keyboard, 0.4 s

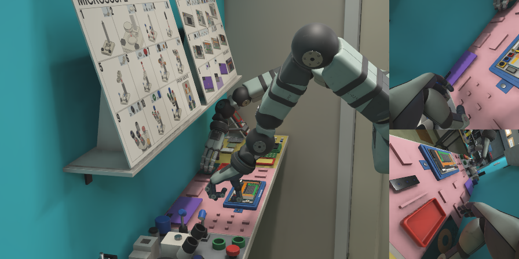R 36 566 1470, -20 98 4, -29 -2 -96, 81, tips 12 -22 97, 17 100 97, 3 101 98, -11 101 95. L 52 528 1102, -1 100 0, 96 0 -30, 21, tips 13 -16 91, 14 -62 92, 5 -36 62, -9 -34 55. Base. Camera 591, -1 28 96, 100 5 0

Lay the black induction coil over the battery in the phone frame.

R> a4 f8 w9 k1 l5
